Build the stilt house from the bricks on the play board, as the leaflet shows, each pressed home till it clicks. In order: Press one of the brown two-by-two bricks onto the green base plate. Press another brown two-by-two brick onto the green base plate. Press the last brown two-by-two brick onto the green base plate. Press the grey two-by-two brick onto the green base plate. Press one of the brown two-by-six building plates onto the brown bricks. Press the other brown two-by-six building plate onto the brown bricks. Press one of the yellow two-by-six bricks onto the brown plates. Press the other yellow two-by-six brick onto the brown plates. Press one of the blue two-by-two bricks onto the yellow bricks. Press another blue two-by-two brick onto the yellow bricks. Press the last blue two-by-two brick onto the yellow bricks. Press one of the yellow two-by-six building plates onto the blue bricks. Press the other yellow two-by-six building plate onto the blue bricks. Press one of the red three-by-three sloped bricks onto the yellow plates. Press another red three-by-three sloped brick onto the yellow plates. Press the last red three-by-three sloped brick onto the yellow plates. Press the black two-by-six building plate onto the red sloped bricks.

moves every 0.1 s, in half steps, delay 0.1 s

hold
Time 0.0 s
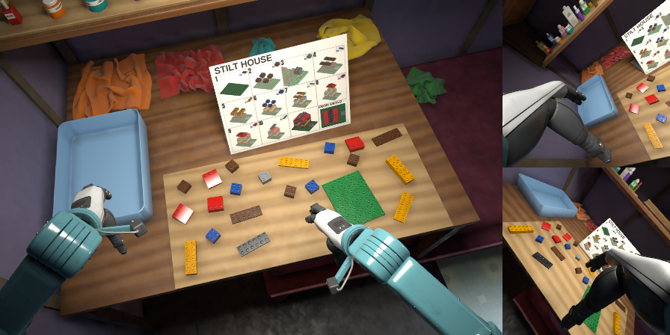C563 R529704309500600500455500589096t515488623i524605624m506606625e591668236 L424664308500600500545500411096t515512623i521394624m504394625e387654247

hold
Ri501500500
Ri502500500m501500500
Rm502500500
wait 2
Ri501500500
hold
Ri501498501
R492498500500498500500t500505501i500491501m500494500 L494498502
R480496501500496500500t500511501i500486501m500488500 L484494503500496500500e488488499
R452494505500488500500t500511501i500488500m500488500 L464488508500492500500e472472496
R422488509500482500500t500513500i500490499m500488500 L439480516500486500500e457454490
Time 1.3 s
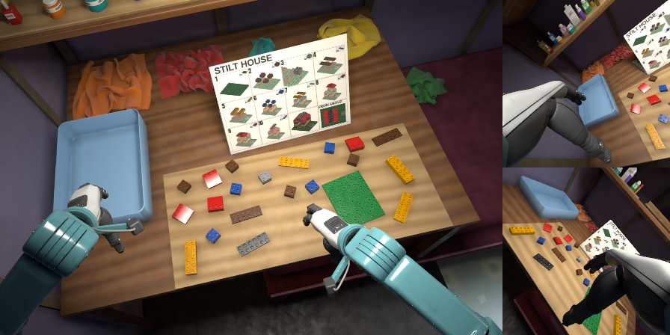C563 R526703309500600500453500588086t515495624i524594626m506598625e591668238 L422664309500600500547500412096t515512623i521394624m504394625e386653247

R406484509500478500500t500512500i500489500m501488500 L425474520500484500500e451444487
R406482505500478500500t500512500i500488500m501488500e485472613 L423472520500484500500e451442487
R412484501500478502500t500512500i500494500m500488500e474476606 L425472518500484500500e459444484
R416484503500480502500t500504500i500495500m500495500e461492592 L427470518500484500500e465446484
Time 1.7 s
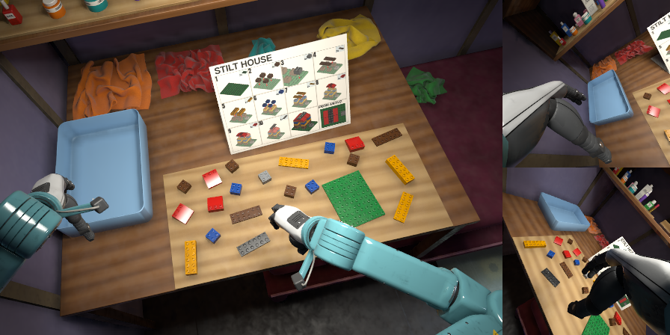C563 R507700311501600500440500580058t515509624i524581625m507584625e589665260 L407658313500600500556500417096t515512623i521394624m504394625e376642245

R418486505500482502500t500503500m500496500 L431474518500484500500e473454484
R418486507498482502500t500499500i500499500m500499500 L431474518502484500500e479464485
R406484505498478502500i500499500 L421472519502484500500
R388480506500472502500t500501500i500499500m500499500 L407466523500480500500
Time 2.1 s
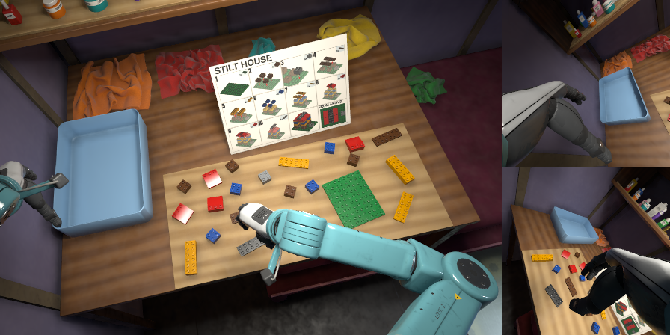C563 R490697312500600500429500571051t515513624i524578625m507579625e577668276 L392652317500600500566500425096t515512623i521394624m504394625e371632242

R376476507502470500500t500510499i500495500m500495499 L407466523500480500500
R374476507500472500500t500503500i500499500m500499500 L419470521500482500500
R376478507500472502500i500501500 L441478515502486502500
R378478507500470502500 L467486510502492502500
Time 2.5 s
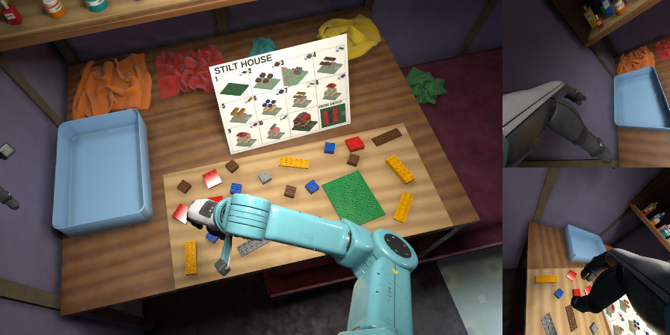C563 R464693313501600500416501554043t515518624i524576625m506576625e551677290 L373646321501600499576499435096t515512623i521394624m504394625e370627241

R378478507500470502500 L484494503
R378478509500472502500
R376478509500472502500 L500500500500500500500
R376478509502472502500
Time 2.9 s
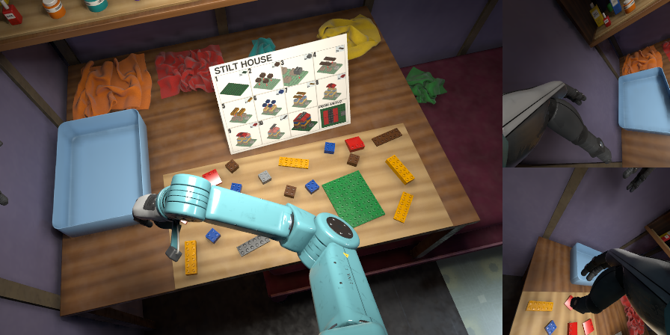C563 R438688315501600499406501535047t515516624i524578625m507577625e526675298 L370645322500600500577500436096t515512623i521394624m504394625e370625241

R378478507500472502500
R378478509500472502500
R386480509500474504500
R398484508500478504500
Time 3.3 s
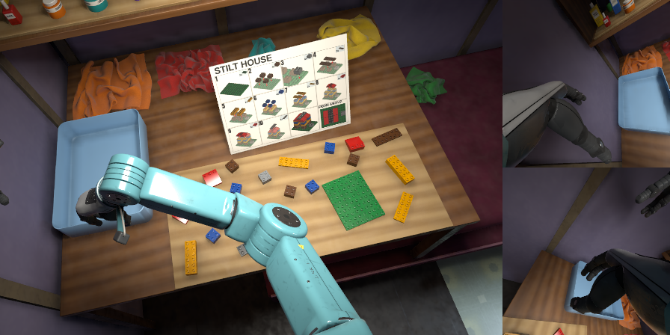C563 R412683316501600500401501514047t515516624i524578625m507577625e502665300 L370645322500600500577500436096t515512623i521394624m504394625e370625241

R426490506500484502500 L500500500
R454494505500490502500
R480498503
R494498502e500494504
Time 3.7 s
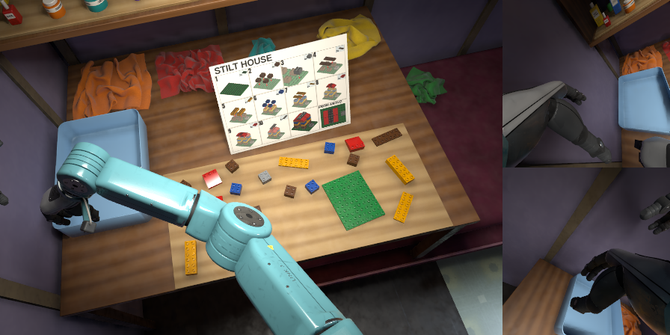C563 R398681317501600499400501503047t515516624i524578625m507577625e486655296 L370645322500600500577500436096t515512623i521394624m504394625e370625241

R500500502502500502500
hold
hold
B500497499
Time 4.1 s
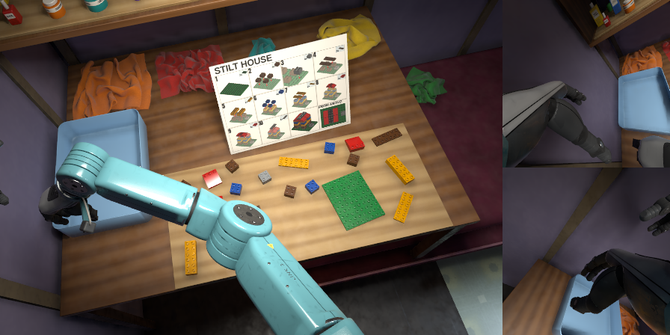C563 R397681317500600501400500503047t515516624i524578625m507577625e486654297 L370645322500600500577500436096t515512623i521394624m504394625e370625241

B500488495
R502500502 B500477490
B500467486
B500458482
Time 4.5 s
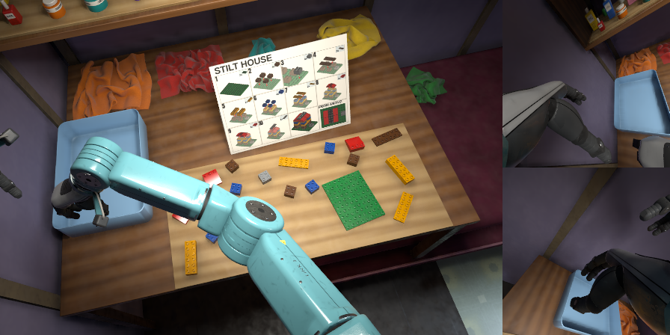C563 R405681322500600501400500505047t515516624i524578625m507577625e492654299 L378645327500600500576500435096t515512623i521394624m504394625e375625245

B500451479
B500444476
B499439474
B499436473
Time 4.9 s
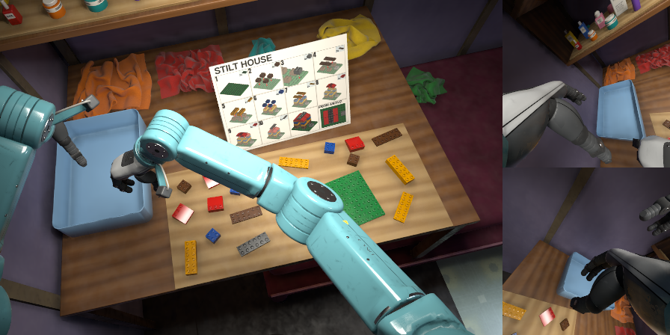C563 R434681336500600500401500512047t515516624i524578625m507577625e517654307 L408645343500600500571500430096t515512623i521394624m504394625e397625261

B499435472
B499435472
B499436472
B500440474
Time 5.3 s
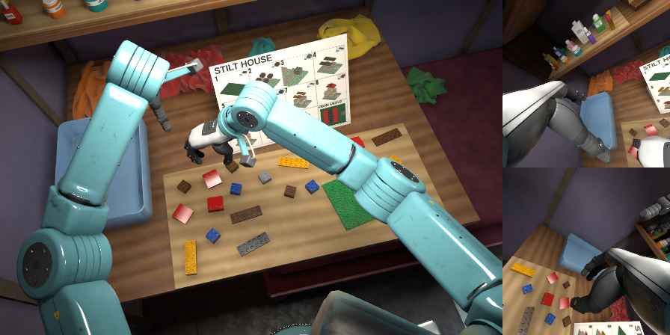C563 R473681352500600500402500520047t515516624i524578625m507577625e552654315 L447645361500600500565500424096t515512623i521394624m504394625e429625280

B500446477
B500453480
B500460483
B500469486
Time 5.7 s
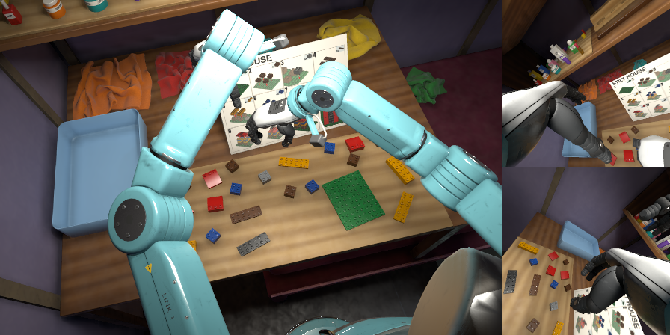C563 R504681362500600500404500527047t515516624i524578625m507577625e582654320 L479645373500600500559500420096t515512623i521394624m504394625e457625293

B500479491
B500490495
hold
hold
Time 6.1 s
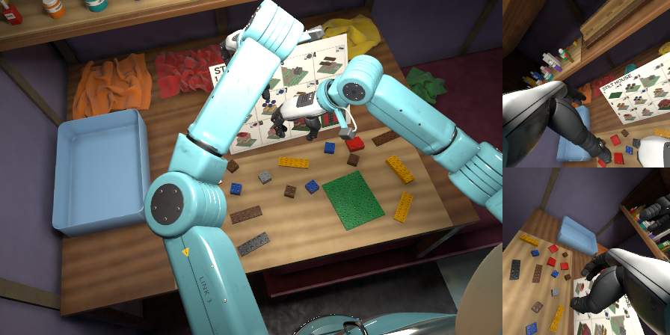C563 R515681365500600500404500529047t515516624i524578625m507577625e595654321 L491644376500600500557500418096t515512623i521394624m504394625e469625299

hold
hold
hold
hold
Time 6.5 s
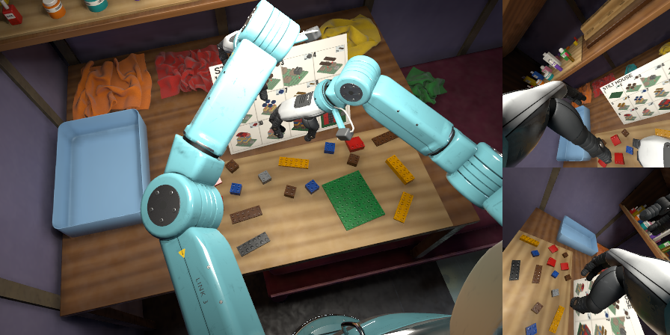C563 R515681364500600500404500529047t515516624i524578625m507577625e595654321 L490645376500600500557500418096t515512623i521394624m504394625e468625298

hold
hold
R500506500e498508500 L500506500e502512502
R500518500e496522500 L500518500e504530506
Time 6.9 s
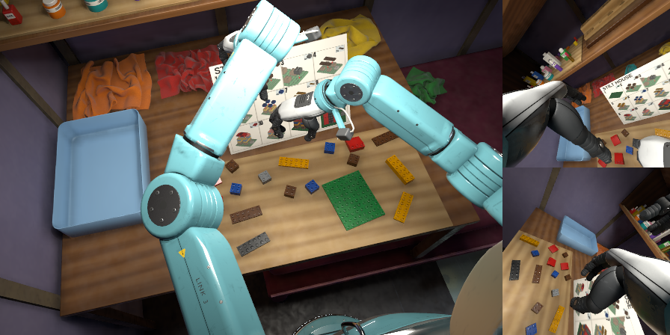C563 R515681364500600500404500529047t515516624i524578625m507577625e595654321 L490645376500600500557500418096t515512623i521394624m504394625e468625299

R500530500e496536500 L500530502e506544508
R500536502e498544502 L500538502e505552510
R500544502e498552502 L500546502e503560510
R500554500e498558502 L500554500e503568510
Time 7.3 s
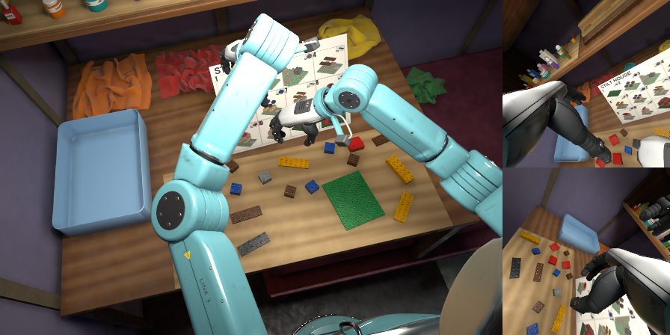C563 R515688365500600500404500529047t515516624i524578625m507577625e594661321 L490652376500600500557500418096t515512623i521394624m504394625e469634300

R500550500e498554504 L500550500e500562508
R500544500e500548506 L500542500e500552508
R500536500e500544506 L500538500498500500500e501546510
R500540500e498546506 L500540500e501548510
